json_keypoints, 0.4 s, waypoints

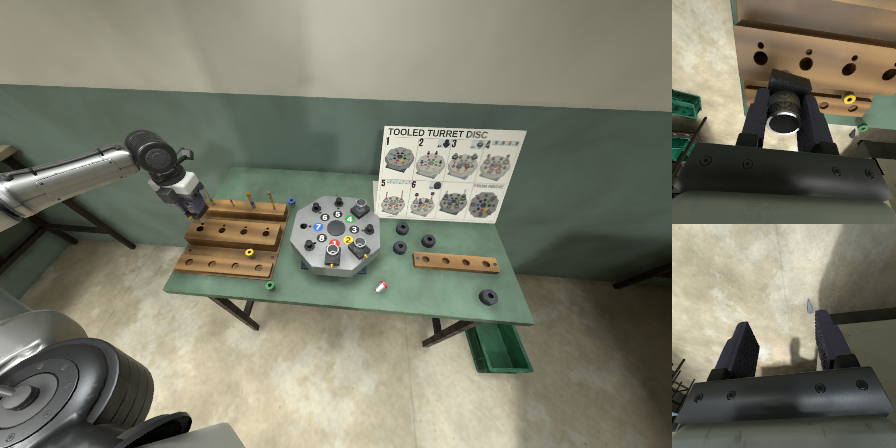R 322 -411 263, 0 0 -100, 62 -79 0, 61. L 277 618 160, -1 0 -100, 52 -85 -1, 31. Base. Head 40 54. Camera 216 47 630, 46 38 -80, 64 -77 0
{"right": {"points": [321.7, -410.9, 383.4, 296.9, -379.2, 263.4, 346.5, -442.6, 263.4]}, "left": {"points": [277.4, 617.9, 280.3, 290.0, 596.3, 160.2, 263.2, 640.3, 160.5]}, "base": [0.0, 0.0, 0.000], "head": [0.696, 0.934]}

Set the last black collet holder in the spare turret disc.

{"right": {"points": [322.2, -411.0, 383.4, 297.4, -379.2, 263.4, 347.1, -442.7, 263.4]}, "left": {"points": [342.3, 530.3, 296.0, 342.3, 520.7, 175.9, 341.5, 540.7, 176.0]}, "base": [0.0, 0.0, 0.001], "head": [0.694, 0.935]}
